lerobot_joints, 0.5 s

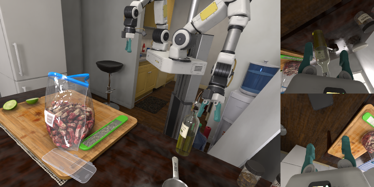R joints -27 11 13 116 -3 53 41, 336 47 327, 0 0 -100, 0 100 0, 72. L joints 129 39 28 135 -56 -12 -46, 77 524 157, 34 39 -86, -16 92 35, 72. Torso joints 881. Camera 483 935 432, -26 -88 -39, -97 23 12
{"right_j1.pos": -27.1, "right_j2.pos": 10.9, "right_j3.pos": 12.7, "right_j4.pos": 116.1, "right_j5.pos": -3.0, "right_j6.pos": 53.4, "right_j7.pos": 41.4, "right_grip.pos": 100, "left_j1.pos": 128.5, "left_j2.pos": 38.6, "left_j3.pos": 27.6, "left_j4.pos": 134.8, "left_j5.pos": -56.4, "left_j6.pos": -11.7, "left_j7.pos": -45.9, "left_grip.pos": 100, "t1.pos": 881.0}

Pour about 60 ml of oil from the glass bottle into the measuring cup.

{"right_j1.pos": -27.2, "right_j2.pos": 11.0, "right_j3.pos": 12.7, "right_j4.pos": 116.1, "right_j5.pos": -3.1, "right_j6.pos": 53.3, "right_j7.pos": 41.5, "right_grip.pos": 100, "left_j1.pos": 124.7, "left_j2.pos": 50.3, "left_j3.pos": 14.4, "left_j4.pos": 122.1, "left_j5.pos": -100.0, "left_j6.pos": -35.0, "left_j7.pos": -7.6, "left_grip.pos": 100, "t1.pos": 881.7}
